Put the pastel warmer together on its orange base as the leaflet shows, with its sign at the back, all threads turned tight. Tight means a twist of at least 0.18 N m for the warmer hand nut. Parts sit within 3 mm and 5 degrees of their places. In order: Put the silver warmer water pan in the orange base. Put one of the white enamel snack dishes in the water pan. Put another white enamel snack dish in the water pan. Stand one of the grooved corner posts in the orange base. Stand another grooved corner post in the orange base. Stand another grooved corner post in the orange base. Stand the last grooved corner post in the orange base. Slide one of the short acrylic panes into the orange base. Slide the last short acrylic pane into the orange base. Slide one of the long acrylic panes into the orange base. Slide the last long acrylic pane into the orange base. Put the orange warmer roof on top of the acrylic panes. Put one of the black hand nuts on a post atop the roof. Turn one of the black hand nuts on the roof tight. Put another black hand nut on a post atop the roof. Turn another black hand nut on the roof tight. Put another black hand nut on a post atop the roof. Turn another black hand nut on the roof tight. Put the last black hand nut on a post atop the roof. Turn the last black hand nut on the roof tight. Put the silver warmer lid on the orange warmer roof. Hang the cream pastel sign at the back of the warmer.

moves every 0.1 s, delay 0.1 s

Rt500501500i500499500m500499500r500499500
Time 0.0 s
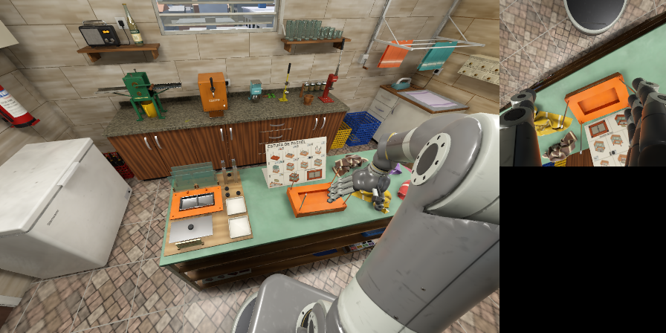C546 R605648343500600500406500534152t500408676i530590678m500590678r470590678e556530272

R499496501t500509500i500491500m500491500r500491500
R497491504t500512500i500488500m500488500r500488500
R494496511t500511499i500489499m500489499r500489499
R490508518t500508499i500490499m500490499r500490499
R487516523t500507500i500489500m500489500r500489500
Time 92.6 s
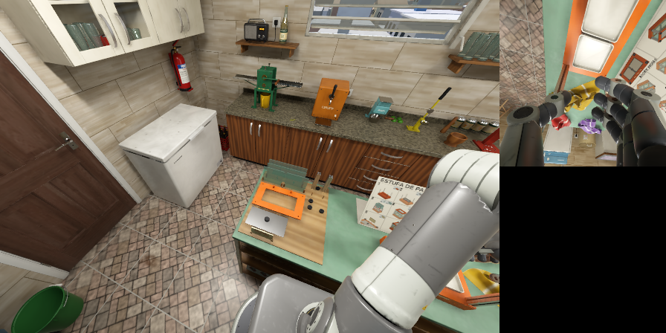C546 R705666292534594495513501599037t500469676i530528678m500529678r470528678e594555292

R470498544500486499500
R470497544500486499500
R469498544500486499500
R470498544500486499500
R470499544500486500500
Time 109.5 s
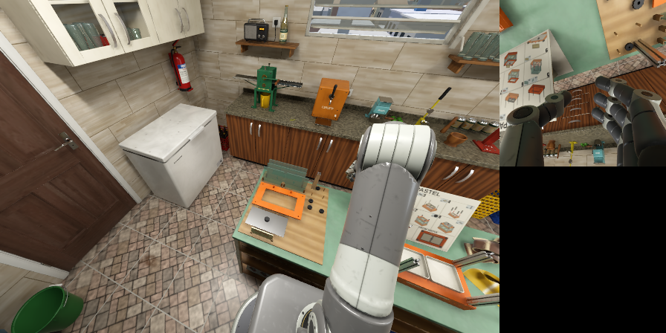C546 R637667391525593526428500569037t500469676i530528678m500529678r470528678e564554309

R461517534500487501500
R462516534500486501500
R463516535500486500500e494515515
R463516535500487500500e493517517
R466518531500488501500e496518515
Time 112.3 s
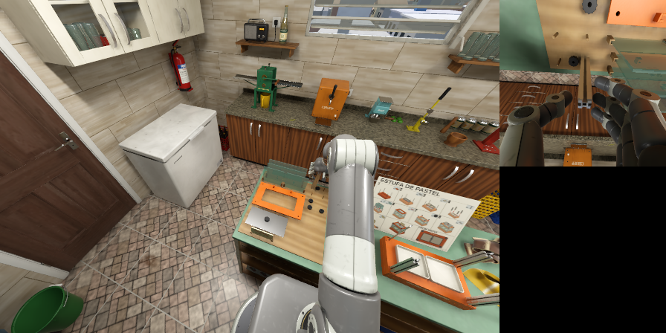C546 R606695420513594532407501536024t500475676i530523679m500522679r470523679e562574324

Rt500510496i500496498m500495498r500496498
Rt500517493i500493497m500490496r500493497
Rt500523490i500488496m500486495r500488496
Rm500484494
Rt500520491i500492497m500479493r500492497
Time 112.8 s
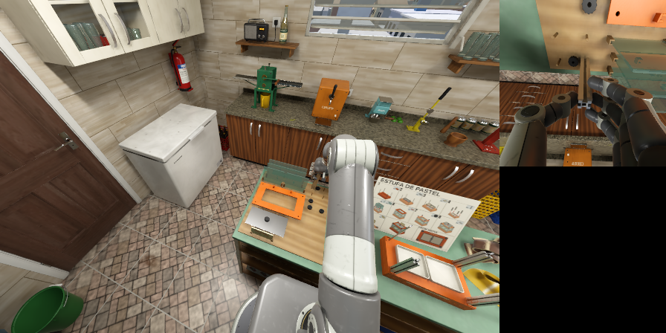C546 R606695420513594532407500536016t500484673i530512675m500524679r470512675e562574324

Rt500516493i500496499m500477492r500496499
Rt500514494i500498500r500498500
Rt500512495i500500501m500478493r500500501
Rt500511495i500501501m500480494r500501501
R501493500t500509496i500502501m500482495r500502501
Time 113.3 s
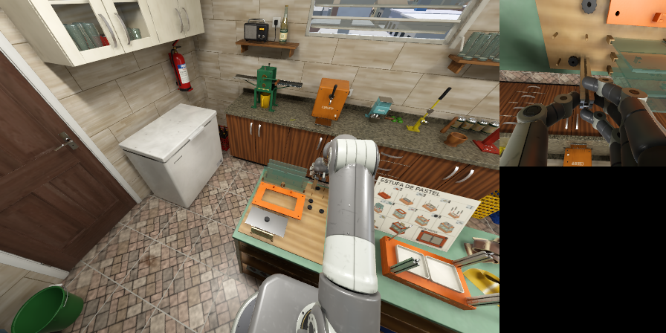C546 R606695420513594532407500536016t500485674i530508674m500524679r470507674e562574324

R500481500t500508497i500503501m500484495r500503501
R501471498500500500500t500507497
R503466495t500506498i500503501m500482495r500503501
R509469488i500501501
R517476479i500501501r500501501
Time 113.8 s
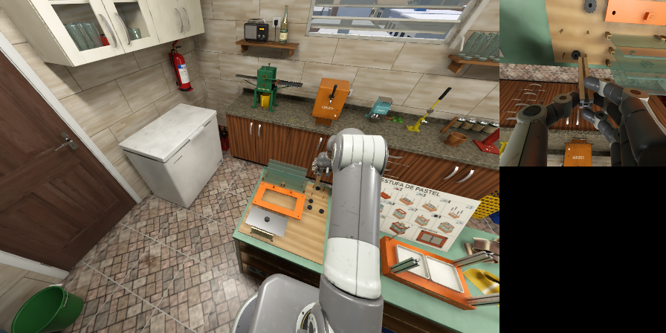C546 R608681417513594532407500536017t500483675i530511675m500523679r470510675e562565319

R523480470
R527481465t500507498m500486496
R529480462500500501500t500506498i500501500m500487496r500501500e512478476
R529480462t500505499
R529480462i500502501m500488496r500502501
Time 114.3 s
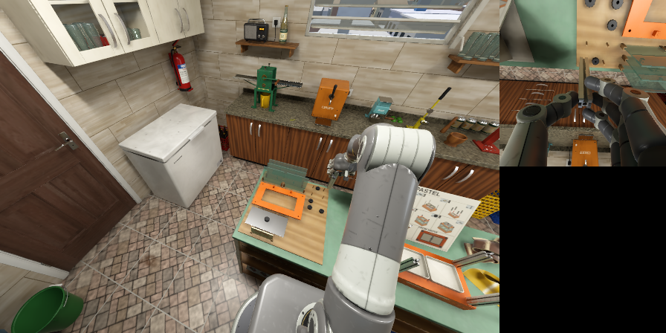C546 R622670399512594533407500536017t500482675i530512676m500523680r470511676e568553306

R529480462t500504499
R529479462m500489496
R529479462500500501500t500504498i500501500r500501500
R529480462t500503498i500502500m500490496r500501500
R529480462t500502499m500490497r500502501
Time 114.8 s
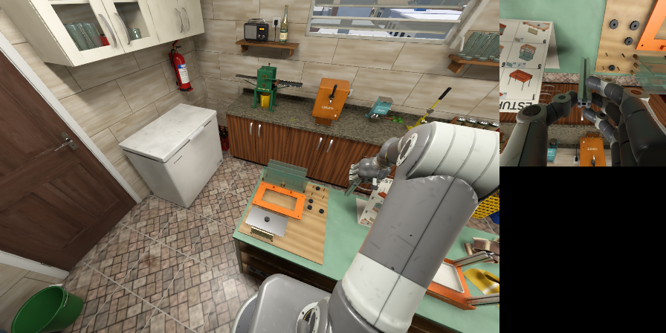C546 R638659378512594533407499536018t500481676i530514677m500522679r470513677e575544291

R529480462t500504498m500489496r500501500
R529480462t500508498i500499500m500488496r500499500
R529480462t500510497i500497500m500487496r500498499
R530480462t500511496i500497499m500487495r500497499
R530480462500500501500m500486495e505495485
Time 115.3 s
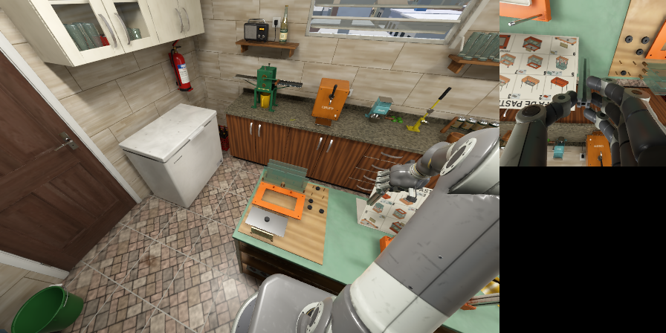C546 R655648357511594533407499536017t500481676i530513677m500521679r470512676e579538278

R529480462t500508497i500499500m500488496r500499500
R529480463t500507498
R529480463t500506498i500501500r500501500
R528483464t500505498i500501500m500488496
R525489467m500489496
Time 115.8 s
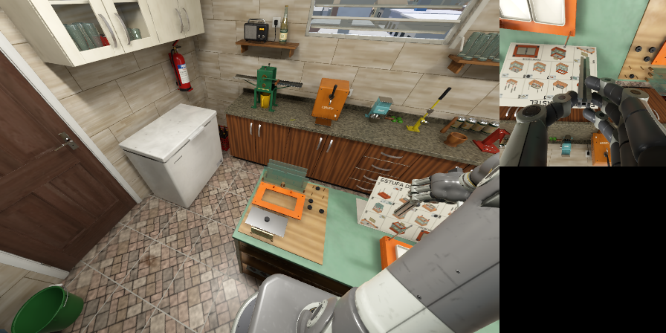C546 R671638336511594533407498536017t500481676i530512676m500522679r470512676e582537270

R520495474t500505499i500501501r500501501
R514502483500500501500m500487496
R508504491t500506498
Rm500489496
R499500499t500505498m500490497
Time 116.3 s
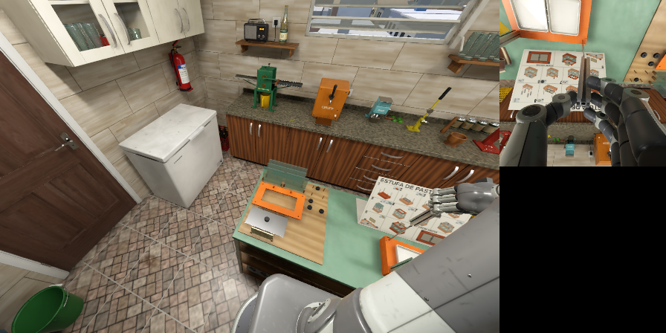C546 R677638328510594533407497536017t500480676i530513677m500521679r470513677e586538268

Ri500501500m500491497r500501500
Rt500504499
R500500500499501499500t500503499m500492497
R498500500497502496500i500501500r500501500
R496499501497502496500t500504498m500491497
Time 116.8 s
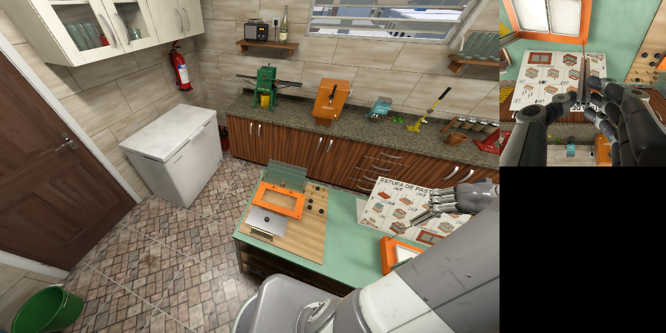C546 R677638328513594531407500537018t500479676i530514677m500521679r470514677e584537269

Rt500505498m500490497
Rt500506498i500499500r500499500
Rt500507498
Rt500508497m500489496
hold
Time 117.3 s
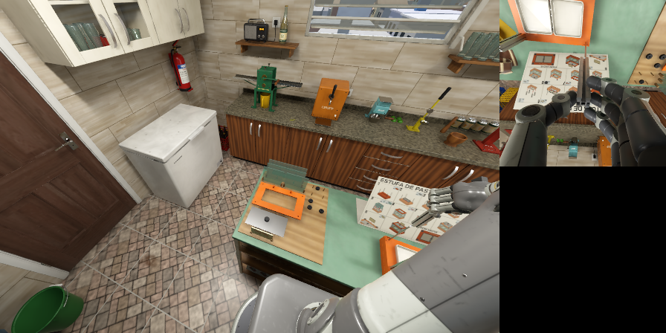C546 R676638328514594530408502538018t500480676i530514677m500521679r470513677e583537269

Rt500507498m500490497
R499499500
hold
Rt500505498m500490497
Rm500491497
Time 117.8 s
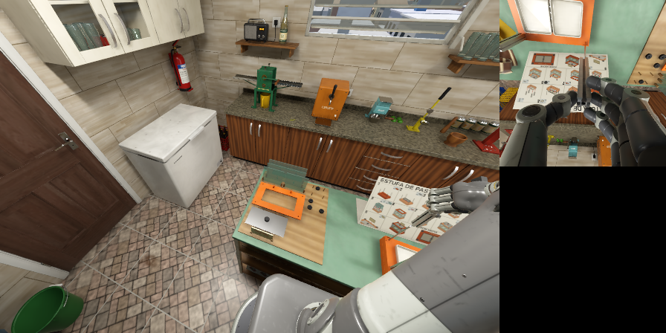C546 R676638328514594530408502538018t500480676i530514677m500521679r470513677e583536269

Rt500504499i500501500r500501500
R500500500
R501502500501501501500
R502504500502502502500
R502505500
R500505499
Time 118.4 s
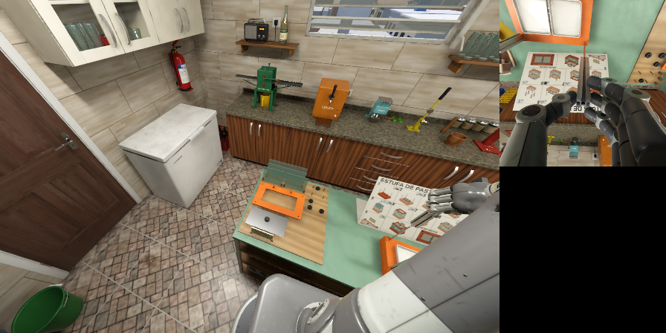C546 R677639328513594531408500540018t500479677i530514677m500521679r470514677e584537269

R499505499
R500505500
R500505500
R500503499
hold
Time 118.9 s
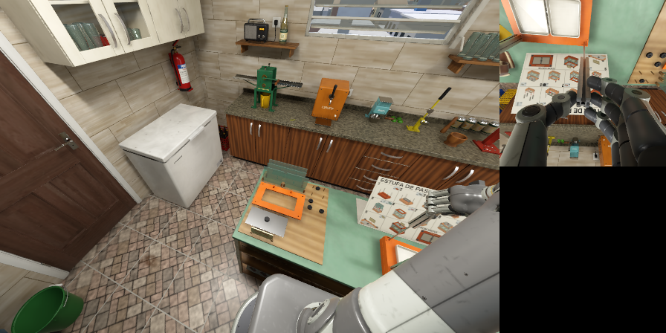C546 R677642328513594531408499540018t500479677i530515677m500521679r470514677e585538269

hold
R500500500
hold
hold
R499510500
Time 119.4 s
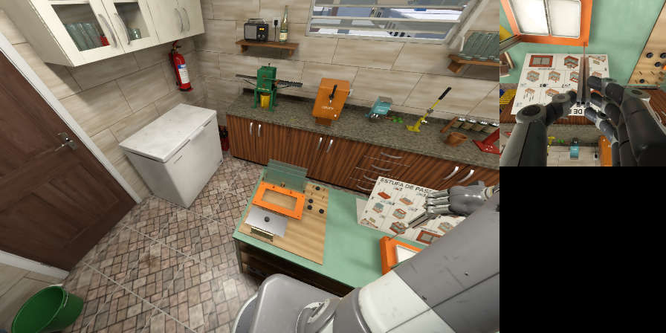C546 R677643328513594531408499540018t500479677i530515677m500521679r470514677e585538269

R499522500
R500532500
R501536500
R500538500
R500538500
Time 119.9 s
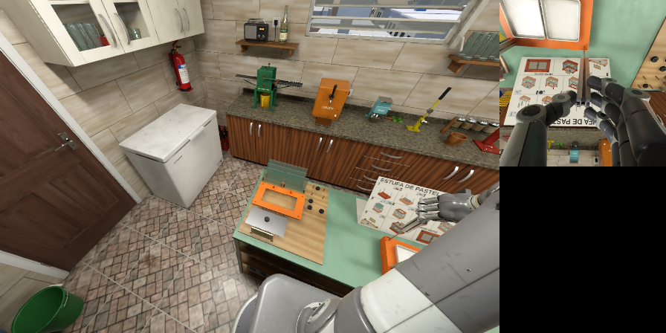C546 R677658328513594531408499540018t500479677i530515677m500521679r470514677e592542272

R500538499e520512499
R499538499e523513494
R500534499e521513494
R500529499e519512494
R500521500
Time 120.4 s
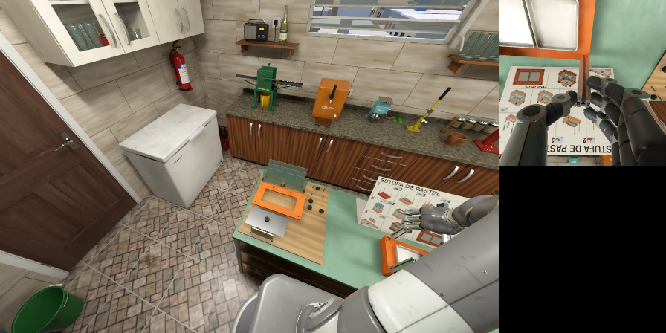C546 R677678328513594531408499540018t500480676i530515677m500521679r470514677e603549271

R500514499m500492497
R500507499
Rt500503498
hold
Rm500491497
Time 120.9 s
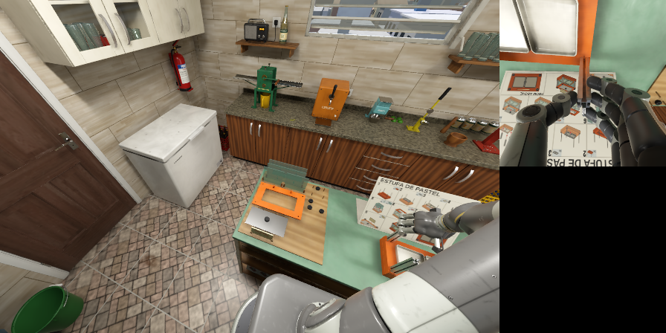C546 R677683328513594531408499540020t500479676i530515677m500522679r470514677e605551270

Rt500503499m500493498
Rt500501500m500498499
Rt500499500i500501500m500501500r500501500
Rt500498500i500503500m500502500r500503500
R500500500t500496500i500504500m500503500r500504500
Rt500495500i500505500m500504500r500505500
Rt500491500i500511501m500508499r500511501
Rm500505499r500510501
Rm500502499r500508501
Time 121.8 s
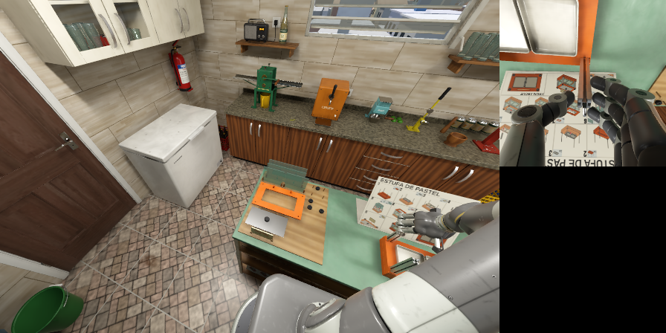C546 R677683328513594531408500540034t500471676i530525678m500529679r470524678e605551271

Ri500504500
Rr500502500
hold
hold
R500487500
R500473500
